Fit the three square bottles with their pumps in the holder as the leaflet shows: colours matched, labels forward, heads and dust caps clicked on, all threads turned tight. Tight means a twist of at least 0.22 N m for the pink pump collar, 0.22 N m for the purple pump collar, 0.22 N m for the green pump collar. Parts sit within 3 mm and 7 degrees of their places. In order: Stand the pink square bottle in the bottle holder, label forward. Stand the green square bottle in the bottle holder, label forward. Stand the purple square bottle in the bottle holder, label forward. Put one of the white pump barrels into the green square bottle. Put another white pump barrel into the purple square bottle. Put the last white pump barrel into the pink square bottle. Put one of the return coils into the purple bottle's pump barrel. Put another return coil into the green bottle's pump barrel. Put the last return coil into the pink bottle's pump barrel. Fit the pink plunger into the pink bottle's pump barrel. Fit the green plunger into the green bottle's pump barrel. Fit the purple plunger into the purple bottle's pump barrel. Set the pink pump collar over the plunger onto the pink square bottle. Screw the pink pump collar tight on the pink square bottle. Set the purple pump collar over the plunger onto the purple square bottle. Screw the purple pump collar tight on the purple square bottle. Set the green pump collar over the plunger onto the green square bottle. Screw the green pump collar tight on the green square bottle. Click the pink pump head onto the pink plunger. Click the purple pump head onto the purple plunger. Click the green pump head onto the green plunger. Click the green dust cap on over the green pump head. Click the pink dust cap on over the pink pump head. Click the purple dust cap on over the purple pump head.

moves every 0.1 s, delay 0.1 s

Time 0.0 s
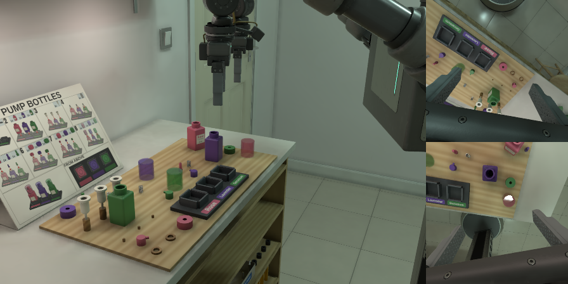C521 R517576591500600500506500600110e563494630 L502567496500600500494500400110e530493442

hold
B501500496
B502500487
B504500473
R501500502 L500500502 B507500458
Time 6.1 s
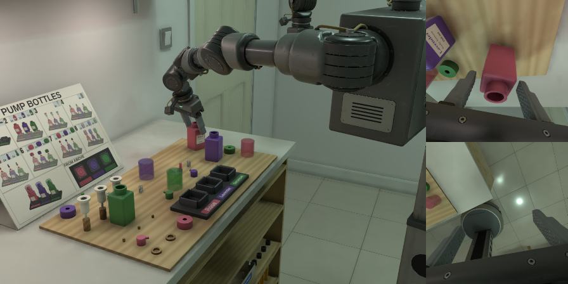C521 R574576648500600500563500578110e634494654 L484629616528593525434500575066e506547544

hold
hold
hold
hold
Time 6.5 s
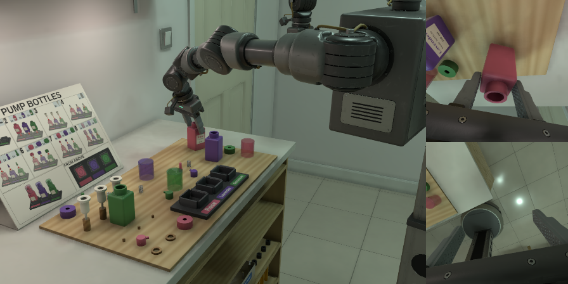C521 R574576648500600500563500578110e634494654 L484629616528592526434499575048e505547544

hold
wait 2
L500496499
L500492499
L500483500
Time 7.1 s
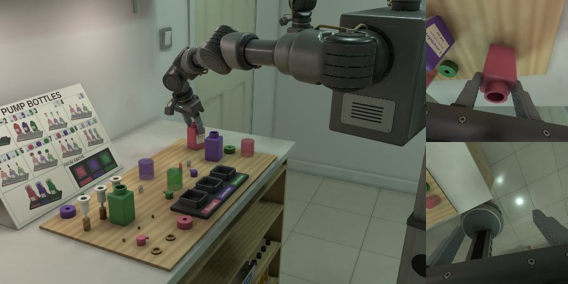C521 R574576648500600500563500578110e634494654 L484629616528592526434499575048e505545543

L500476498
L500466492
L500462483499499500500
L499460470499497499500
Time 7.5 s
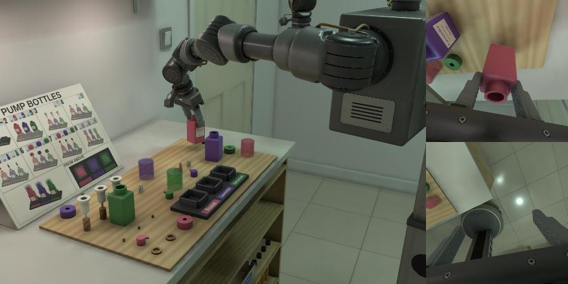C521 R574576648500600500563500578110e634494654 L484619615528593526433499574048e500534539

L500462458500496499500e462458452
L499467445500494499500
L499474435500493500500
L499485428500493499500
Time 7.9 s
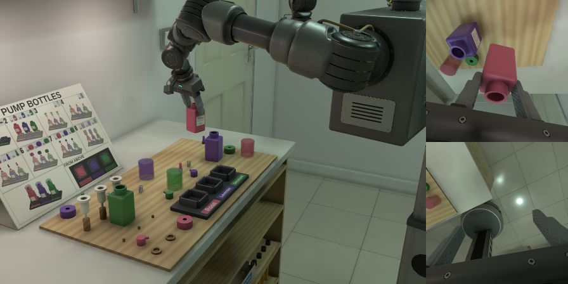C521 R574576648500600500563500578110e634494654 L484606598526593527428500570048e485519516

L500494427500493499500e468488425
L500502427499493499500e475494428
L500507428499492499500e481498430
L500513428499492499500e485504431
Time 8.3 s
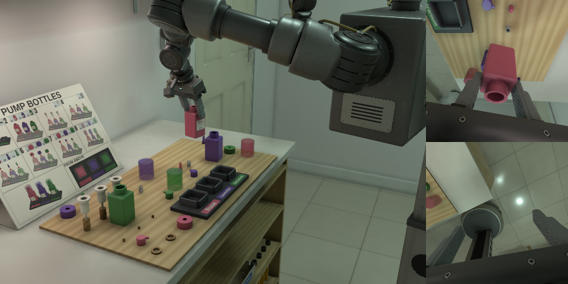C521 R574576648500600500563500578110e634494654 L485603571523593530422499563048e476516487

L499516428500492499500
L499518427500493500500
L499518428499493500500
L500518431499493499500e503522431
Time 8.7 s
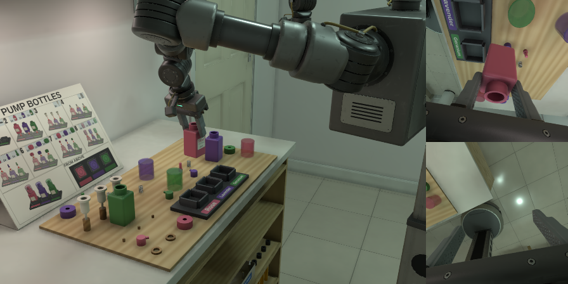C521 R574576648500600500563500578110e634494654 L486610543520592532416499554048e474521460

L500517434499493499500e507525429
L500515442500494500500e512521440
L500511454500495500500e513518452
L500507469e510514465
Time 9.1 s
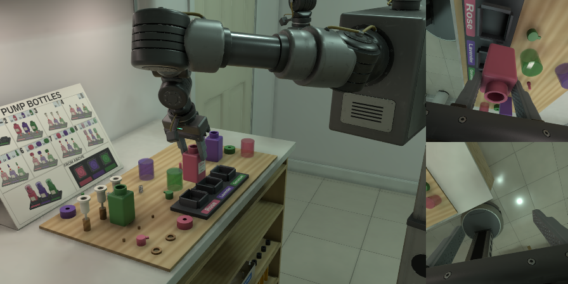C521 R574576648500600500563500578110e634494654 L486616519517592534411499546048e479529436

L500504480499498500500e507513479
L500502491e503506489
Le501502496
hold
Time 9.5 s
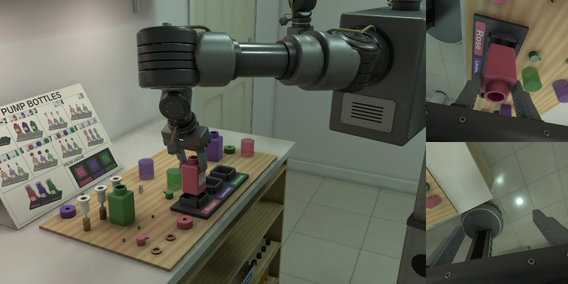C521 R574576648500600500563500578110e634494654 L487618511516593534410500544048e481532430

hold
hold
L500503500
L499508500
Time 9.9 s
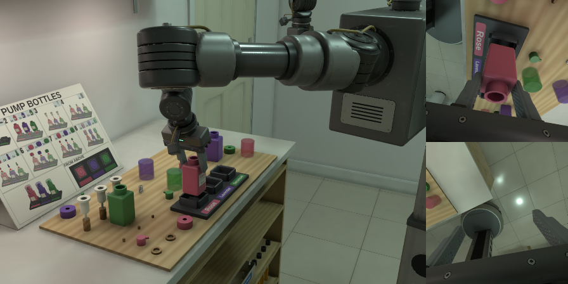C521 R574576648500600500563500578110e634494654 L487618511516593534410500544048e481532430

L500515500
L500519500
L500518500
L500513499
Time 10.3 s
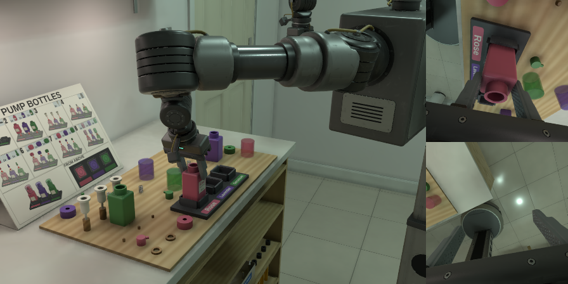C521 R574576648500600500563500578110e634494654 L487625511517593534410500544048e480535432

hold
hold
L500501500
hold
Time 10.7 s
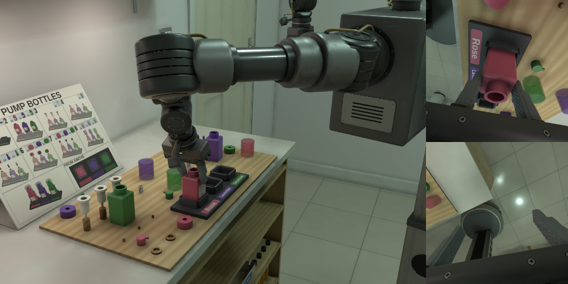C521 R574576648500600500563500578110e634494654 L487626511516593534410500544048e480536432

hold
L500502500500500499512
hold
hold
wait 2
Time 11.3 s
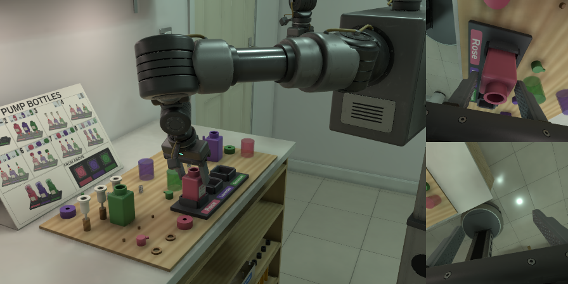C521 R574576648500600500563500578110e634494654 L487627511517592534410500544060e480536432

hold
hold
hold
L500487500
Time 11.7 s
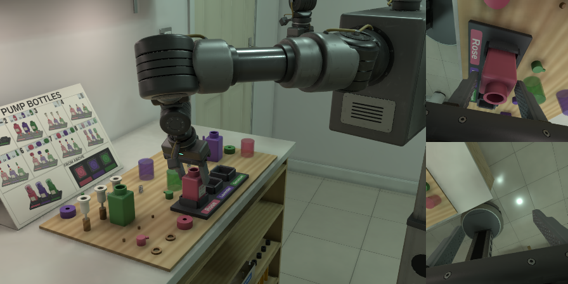C521 R574576648500600500563500578110e634494654 L487627511517592534410500544060e480536432

L498474499500502501506
L490464495498511502500
L480466490495522504500e498475508
L470477486494532505500e495476520
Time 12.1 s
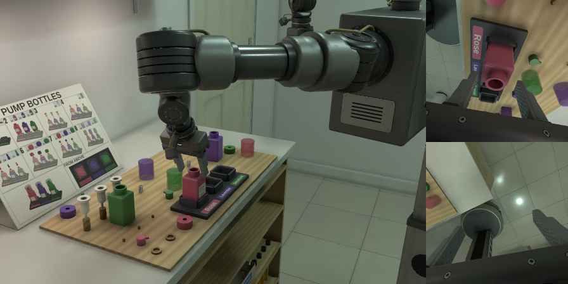C521 R574576648500600500563500578110e634494654 L485617510518593531414500552066e480531431

L463491484493538507500e493478527
L460501482493540508500
L458503482494541509500
L458504481496542510500
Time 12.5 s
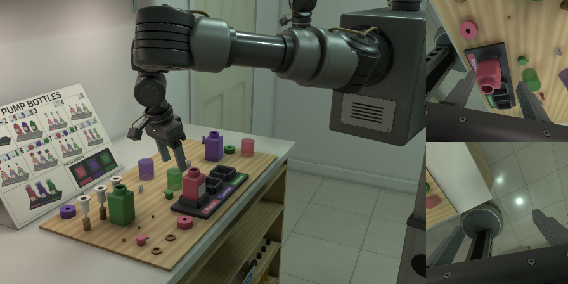C521 R574576648500600500563500578110e634494654 L471613503521597513449499586066e478524441

L458506481497542511500
L457507483499541511500
L456508484500541511500
L458508485501540510500e499503501
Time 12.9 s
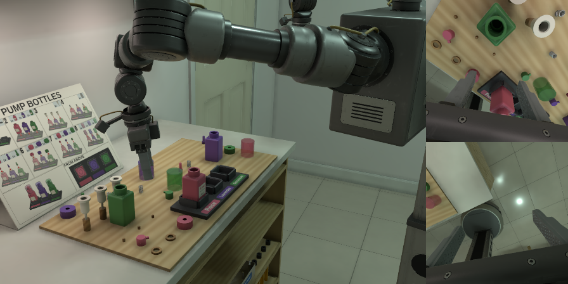C521 R574576648500600500563500578110e634494654 L455615496511599501501499600066e476522447

L462506486502536510500e499510495
L474504491501525507500e499511495
L486502495501513504500e500506496
hold
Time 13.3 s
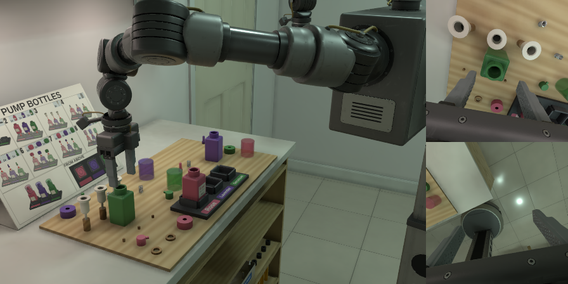C521 R574576648500600500563500578110e634494654 L443617491501600500542500591066e476525446

L499500500
hold
hold
hold
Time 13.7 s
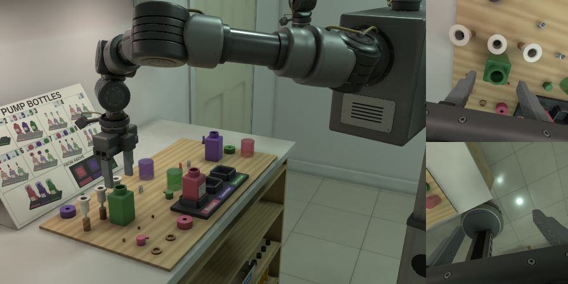C521 R574576648500600500563500578110e634494654 L442618491500600500544500590066e476525445

L500504499500499500500
L500509500
L500512500500499500500
L500512500
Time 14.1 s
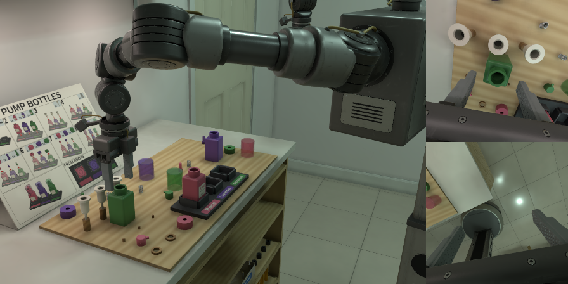C521 R574576648500600500563500578110e634494654 L442620490500600500543500590066e476526446

L501515500
L501518500e498515500
L501518500
L500514500
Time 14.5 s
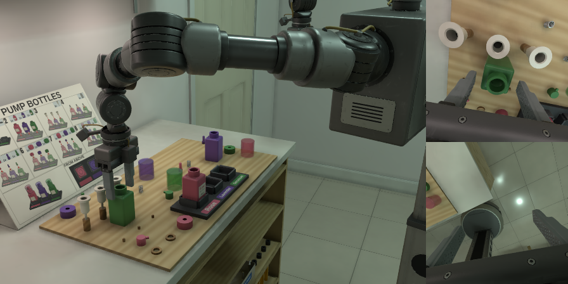C521 R574576648500600500563500578110e634494654 L442627490500600500543500590066e475531446

L500509500
L500506500
L500503500
hold
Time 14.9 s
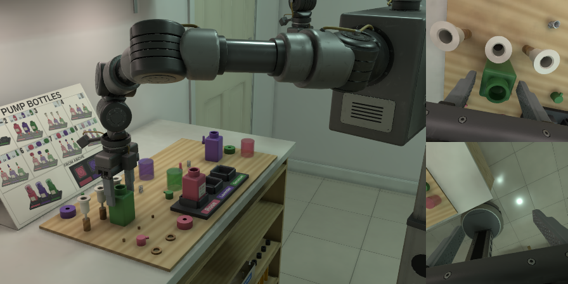C521 R574576648500600500563500578110e634494654 L442630490500600500543500590066e475533446

hold
L500500500500500500470
hold
hold
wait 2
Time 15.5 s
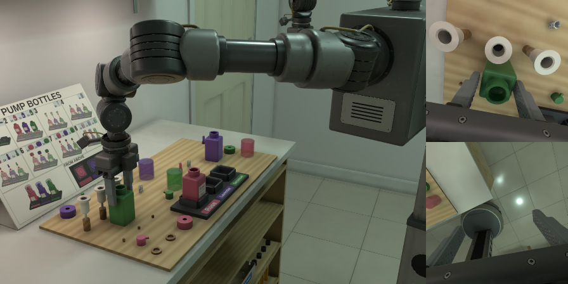C521 R574576648500600500563500578110e634494654 L442630491500600500543500590048e475533447

hold
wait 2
L500495500
L500489500
L501478500
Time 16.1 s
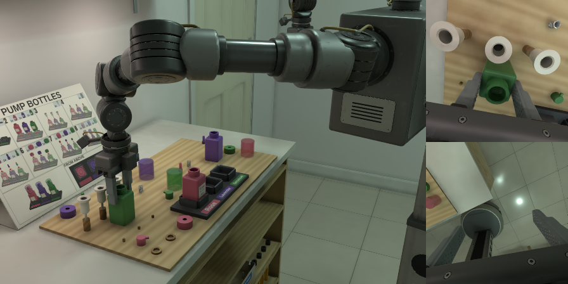C521 R574576648500600500563500578110e634494654 L442628490500600500543500590047e475532446

L503469502500501500500
L508458507500505500500
L515453513500510500500
L525454521500517500500
